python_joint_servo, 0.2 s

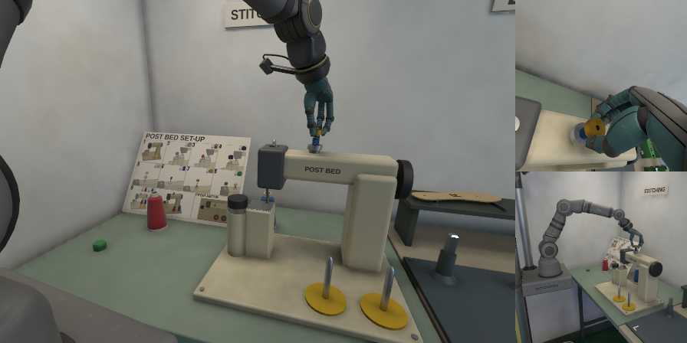R joints -3 20 -27 86 8 39 3, 564 -170 319, 0 0 -100, 89 -45 0, 19, tips 9 22 104, 20 54 106, 5 54 105. Torso joints 574. Base. Camera 33 -222 367, 91 32 -27, 34 -94 2
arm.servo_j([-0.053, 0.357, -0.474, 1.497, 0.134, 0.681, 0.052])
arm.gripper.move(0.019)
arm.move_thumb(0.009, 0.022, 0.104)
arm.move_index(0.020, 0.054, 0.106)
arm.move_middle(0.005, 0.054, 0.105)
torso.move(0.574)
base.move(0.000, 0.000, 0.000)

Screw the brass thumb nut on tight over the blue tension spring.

arm.servo_j([-0.074, 0.359, -0.492, 1.496, 0.107, 0.684, 0.102])
arm.gripper.move(0.004)
arm.move_thumb(0.026, 0.049, 0.093)
arm.move_index(0.018, 0.038, 0.100)
arm.move_middle(0.004, 0.042, 0.099)
